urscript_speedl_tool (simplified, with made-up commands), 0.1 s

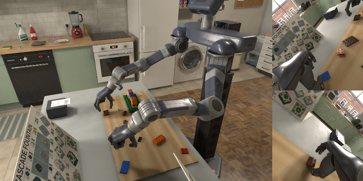R -213 643 974, 0 100 0, -94 0 -33, 55, tips 15 12 124, 24 82 125, 6 82 125, -10 40 66, -22 39 59. L -73 598 597, 1 100 1, 99 -1 -14, 32, tips 15 -14 108, 16 -79 109, 6 -44 74, -10 -40 66, -21 -39 59. Base. Camera 699, -1 47 88, 100 3 0

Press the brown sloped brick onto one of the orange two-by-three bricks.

right: speedl(in_tool([0.000, 0.000, 0.000, 0.00, 0.00, 0.00]), a=5)
right: rq_move(108)
right: set_thumb([0.000, 0.000, 0.000])
right: set_index([0.000, 0.000, 0.000])
right: set_middle([0.000, 0.000, 0.000])
right: set_ring([0.000, 0.000, 0.000])
right: set_little([0.000, 0.000, 0.000])
left: speedl(in_tool([-0.103, 0.009, 0.010, 0.02, -0.03, 0.08]), a=5)
left: rq_move(170)
left: set_thumb([0.000, 0.000, 0.000])
left: set_index([0.000, 0.000, 0.000])
left: set_middle([0.000, 0.000, 0.000])
left: set_ring([0.000, 0.000, 0.000])
left: set_little([0.000, 0.000, 0.000])
set_base([0.000, 0.000, 0.00])
